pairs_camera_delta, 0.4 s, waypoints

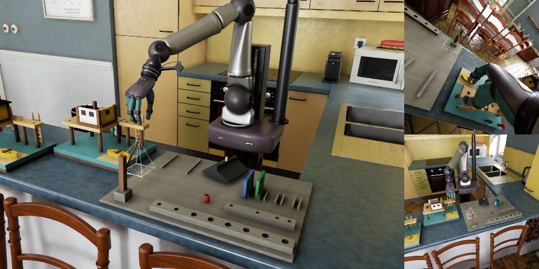R -199 -55 1091, -4 93 36, -50 29 -82, 39, tips 15 19 124, 24 73 126, 7 74 125, -10 41 66, -22 39 59. Base. Camera 496, 3 -93 -36

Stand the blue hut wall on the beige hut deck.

position x=+58 y=+6 z=-60 rotation rx=+0.6 ry=+15.5 rz=+4.8 grip=-20 thumb thumb_x=+0 thumb_y=+10 thumb_z=+0 index index_x=+0 index_y=-10 index_z=+0 middle middle_x=+0 middle_y=-10 middle_z=+0 ring ring_x=+0 ring_y=+0 ring_z=+0 little little_x=+0 little_y=+0 little_z=+0 | base forward=+0 left=+0 turn_left=+0.0
